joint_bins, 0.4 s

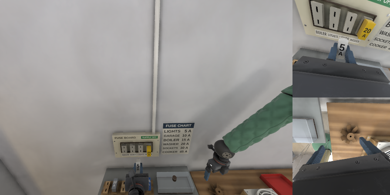R joints -27 127 -25 134 76 -27 54, 413 -527 1024, 0 0 -100, 0 -100 0, 110. L joints 38 26 -84 135 -32 -90 72, 539 -88 1095, 94 -23 -25, -24 -97 0, 24. Torso joints 868. Camera 150 -30 1668, 90 -25 -35, -27 -96 0

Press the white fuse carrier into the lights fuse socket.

128 128 128 128 128 128 128 255 132 126 116 117 69 142 143 0 127
